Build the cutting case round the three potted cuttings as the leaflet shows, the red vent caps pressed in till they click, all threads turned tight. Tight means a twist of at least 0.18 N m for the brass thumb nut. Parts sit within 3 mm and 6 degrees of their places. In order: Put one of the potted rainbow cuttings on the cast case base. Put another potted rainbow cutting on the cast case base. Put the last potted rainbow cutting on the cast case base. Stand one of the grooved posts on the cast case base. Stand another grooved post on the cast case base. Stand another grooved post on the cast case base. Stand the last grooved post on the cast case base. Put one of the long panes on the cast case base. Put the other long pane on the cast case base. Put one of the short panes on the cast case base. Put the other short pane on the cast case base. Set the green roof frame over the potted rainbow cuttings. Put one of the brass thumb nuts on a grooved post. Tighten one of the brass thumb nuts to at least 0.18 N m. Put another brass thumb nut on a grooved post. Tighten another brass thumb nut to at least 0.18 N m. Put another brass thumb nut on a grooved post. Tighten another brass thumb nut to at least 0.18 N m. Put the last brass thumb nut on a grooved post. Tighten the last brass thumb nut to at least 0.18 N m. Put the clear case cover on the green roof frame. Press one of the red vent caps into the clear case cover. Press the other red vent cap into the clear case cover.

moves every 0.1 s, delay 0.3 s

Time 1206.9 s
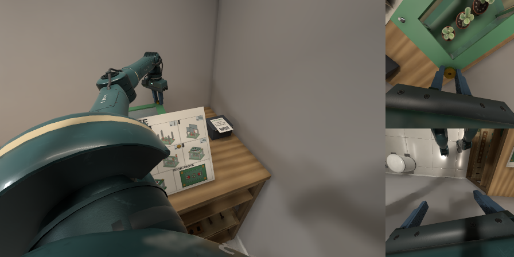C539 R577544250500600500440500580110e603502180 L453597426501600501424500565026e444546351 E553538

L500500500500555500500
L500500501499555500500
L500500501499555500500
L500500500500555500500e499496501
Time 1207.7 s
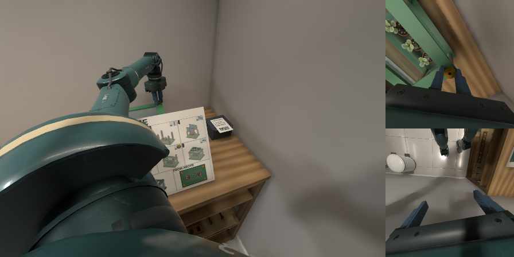C539 R577545250500600500440500580110e603502180 L453597426502600500565499576026e444545352 E553538

L500500500500556500500
L500500500500556501500
L500500500500555501500
L500500500500555501500
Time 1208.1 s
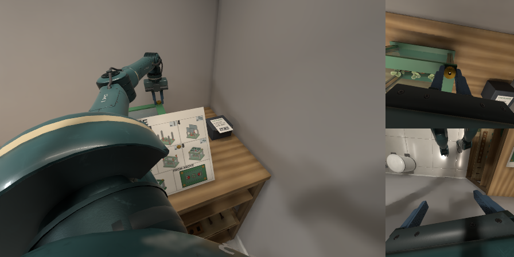C539 R577545250500600500440500580110e603502180 L453597426501600501600498508026e444545352 E553538

L500500500500555501500
L500500500500555501500
L500500500500555501500
L500500500500556500500
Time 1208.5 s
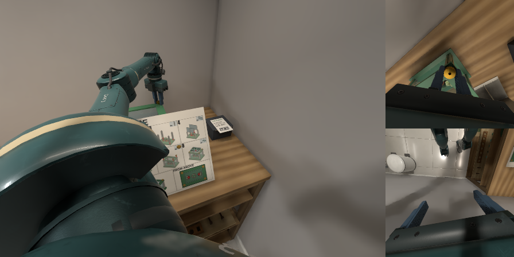C539 R578545250500600500440500580110e603502180 L453597426501600500576499435026e444545352 E553538

L500500500500557500500
L500500500500557500500
L500500500500557500500
L500500500500556500500
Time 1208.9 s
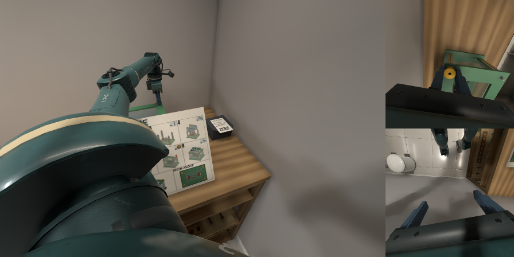C539 R577545250500600500440500580110e603502180 L453597426501600500508500400026e444545352 E553538

L500500500500556500500
L500500499500557500500
L500500499500557500500
L500500500500548501500
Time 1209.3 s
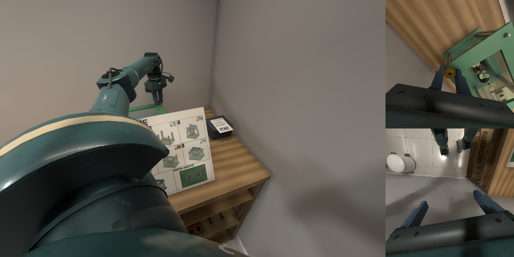C539 R577545250500600500440500580110e603502180 L453597426501600501428501430026e444546352 E553538

L500500500500533501500
L500500500500519500500
L500500500500510500500
L500500500500506500500
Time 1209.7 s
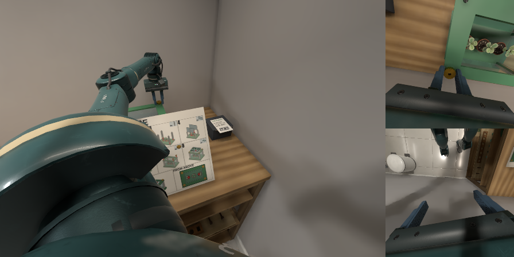C539 R577545250500600500440500580110e603502180 L453597426501600501402501478026e443546351 E553538

hold
hold
L500500500500501500517
hold
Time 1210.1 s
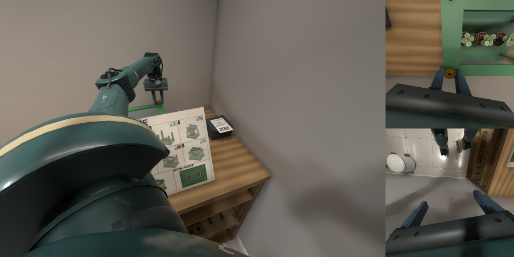C539 R577545250500600500440500580110e603502180 L453597426501600501401501487025e443546351 E553538

hold
hold
hold
hold
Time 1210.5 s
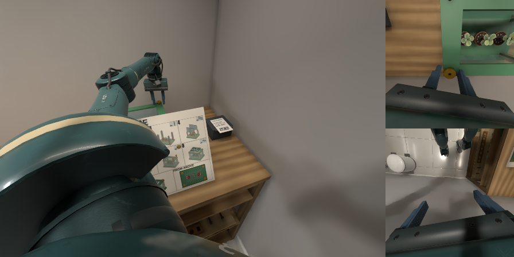C539 R577545250500600500440500580110e603502180 L453598426501600501401501488042e443546351 E553538

L499495500
L499489500
L500481500
L501478500
L500480500
L500485500
